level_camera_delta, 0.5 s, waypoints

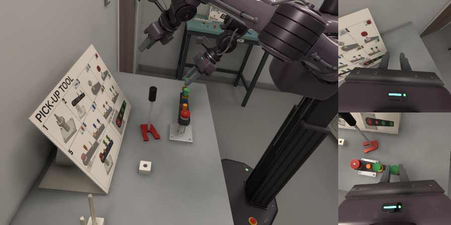R 137 426 767, -57 81 -12, -21 0 98, 23. L -44 302 752, -52 79 32, 52 0 85, 30. Base. Camera 584, 9 62 78, 99 -14 0

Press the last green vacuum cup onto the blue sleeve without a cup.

R499511500500500500477 L500500500500500500500 B500500500
